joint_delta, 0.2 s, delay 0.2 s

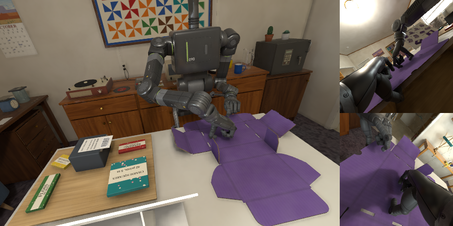R joints 57 21 -57 71 82 -72 -52, 512 -42 -1, 0 -1 -100, 4 100 -1, 29, tips 16 17 107, 16 77 107, 7 44 74, -10 40 66, -21 39 59. L joints -19 0 -15 122 26 -24 -31, 395 45 11, 64 -30 -71, -64 30 -71, 30, tips 16 -16 107, 16 -78 107, 6 -44 74, -10 -40 66, -22 -39 60. Torso joints 340. Base. Camera 1023 -313 458, -87 9 -49, 16 98 -10

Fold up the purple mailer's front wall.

R497498497493497502496502t499499500i499502503m500500500r500500500l499500500 L546494495550420414593499t500500500i500499501m500500500r501500500l500500500 B500500500
